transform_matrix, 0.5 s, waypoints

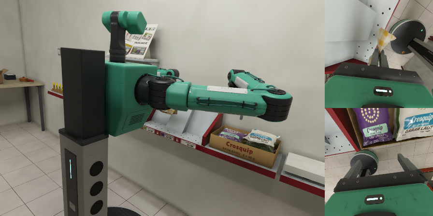R 506 -403 205, 1 0 -100, 0 -100 0, 110. L 505 4 166, -1 2 -100, -97 -26 0, 5. Base. Camera -554 -712 496, 78 57 -26, 60 -79 8
right matrix: 1.000 -0.002 0.012 0.506 -0.002 -1.000 0.005 -0.403 0.012 -0.005 -1.000 0.205; gripper: 0.110
left matrix: 0.258 -0.966 -0.010 0.505 -0.966 -0.258 0.024 0.004 -0.026 0.003 -1.000 0.166; gripper: 0.005
base: 0.000 0.000 0.000

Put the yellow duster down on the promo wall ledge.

right matrix: 1.000 -0.003 0.010 0.506 -0.003 -1.000 0.005 -0.403 0.010 -0.005 -1.000 0.205
left matrix: 0.604 -0.797 -0.014 0.532 -0.797 -0.604 0.022 0.199 -0.026 -0.002 -1.000 0.154; gripper: 0.000
